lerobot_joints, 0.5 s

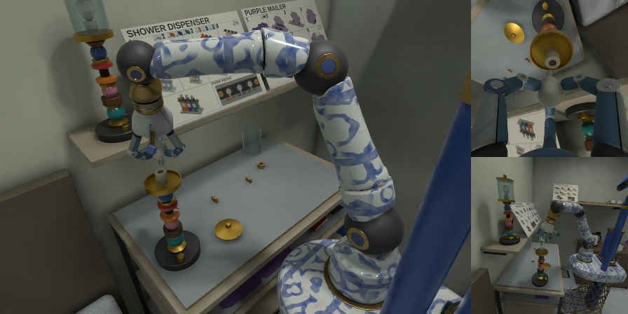R joints 5 23 58 79 -39 85 26, 499 230 363, 31 -15 -94, 85 48 20, 35, tips 0 -23 133, 23 14 133, -23 14 133. Torso joints 551. Base. Camera -98 485 734, 65 -54 -54, -66 -75 -5
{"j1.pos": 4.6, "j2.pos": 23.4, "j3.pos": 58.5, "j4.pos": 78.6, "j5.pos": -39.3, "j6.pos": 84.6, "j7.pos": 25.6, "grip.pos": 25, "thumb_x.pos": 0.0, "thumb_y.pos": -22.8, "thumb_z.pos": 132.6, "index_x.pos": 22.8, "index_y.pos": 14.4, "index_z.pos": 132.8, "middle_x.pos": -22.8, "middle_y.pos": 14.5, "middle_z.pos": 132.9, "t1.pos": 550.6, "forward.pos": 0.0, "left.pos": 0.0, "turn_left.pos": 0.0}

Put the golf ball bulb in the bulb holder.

{"j1.pos": 3.2, "j2.pos": 24.1, "j3.pos": 58.1, "j4.pos": 79.1, "j5.pos": -39.7, "j6.pos": 84.3, "j7.pos": 27.0, "grip.pos": 14, "thumb_x.pos": 0.0, "thumb_y.pos": -17.0, "thumb_z.pos": 130.4, "index_x.pos": 17.0, "index_y.pos": 10.6, "index_z.pos": 129.9, "middle_x.pos": -17.0, "middle_y.pos": 10.6, "middle_z.pos": 130.5, "t1.pos": 550.6, "forward.pos": 0.1, "left.pos": 0.0, "turn_left.pos": 0.0}
